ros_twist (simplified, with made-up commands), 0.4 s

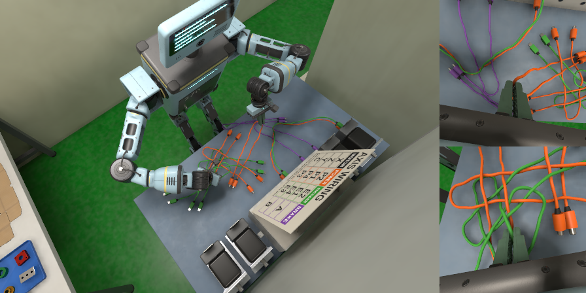R 434 -202 53, -20 43 -88, 91 41 0, 5. L 433 108 202, 26 -4 -97, -13 -99 0, 4. Base. Camera 807 -381 1198, -37 23 -90, 64 76 -7

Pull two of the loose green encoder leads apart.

right_twist: {linear: {x: 0.000, y: 0.000, z: 0.000}, angular: {x: 0.00, y: 0.00, z: 0.00}}
right_gripper: {position: 0.000}
left_twist: {linear: {x: -0.002, y: 0.013, z: 0.014}, angular: {x: -0.01, y: 0.00, z: -0.02}}
left_gripper: {position: 0.000}
cmd_vel: {linear: {x: 0.000, y: 0.000}, angular: {z: 0.000}}
